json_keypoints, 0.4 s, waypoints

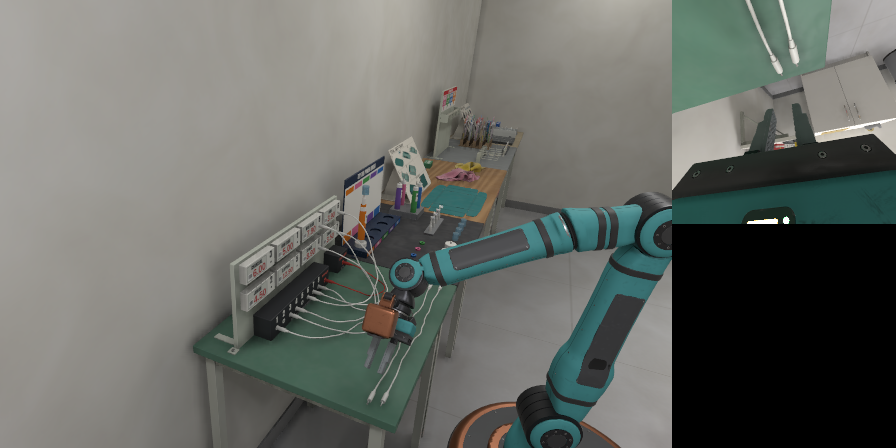R 527 189 92, 22 65 -73, -95 32 0, 24. Base. Camera 470 1011 795, 18 -90 -39, -97 -22 5
{"arm": {"points": [500.4, 111.4, 179.4, 547.9, 182.1, 92.1, 506.3, 196.3, 92.1]}, "base": [0.0, 0.0, 0.000]}

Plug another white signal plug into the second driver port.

{"arm": {"points": [507.9, 103.9, 134.8, 548.1, 184.4, 52.5, 505.3, 194.0, 52.7]}, "base": [0.1, -0.2, 0.000]}
